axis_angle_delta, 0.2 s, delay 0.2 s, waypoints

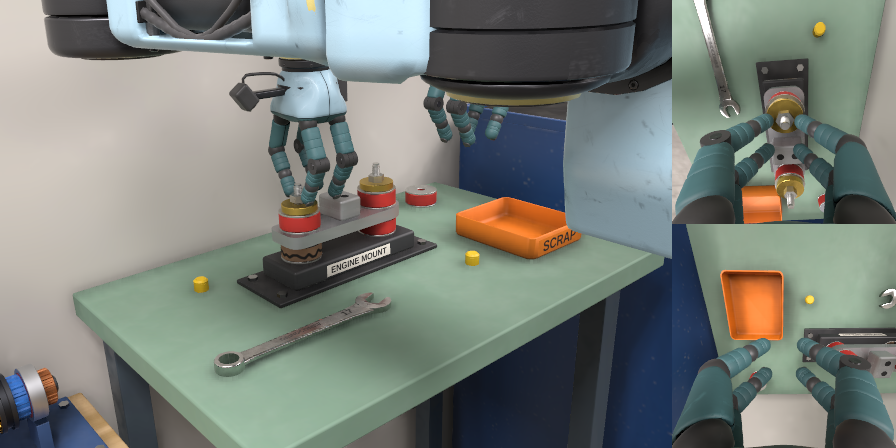R 442 -174 149, 0 0 -100, 0 100 0, 27, tips 19 -21 131, 19 21 131, -19 21 131, -19 -21 131. L 491 39 112, 0 0 -100, 100 -8 0, 21, tips 18 19 130, 19 -19 131, -19 -18 131, -19 19 131. Base. Camera -119 495 346, 73 -59 -35, -64 -77 -4

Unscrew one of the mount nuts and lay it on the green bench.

right position: 0.0 0.0 0.0; rotation: -0.57 -0.70 0.43 0.2; gripper: 2.7; thumb: 0.0 0.0 0.0; index: 0.0 0.1 0.0; middle: 0.0 0.0 0.0; ring: 0.0 0.0 0.0
left position: -1.4 1.0 0.0; rotation: 0.00 0.00 -1.00 56.9; gripper: 2.1; thumb: 0.0 -0.1 0.0; index: 0.0 0.1 0.0; middle: 0.0 0.0 0.0; ring: 0.0 0.0 0.0
base: 0.0 0.0 0.0
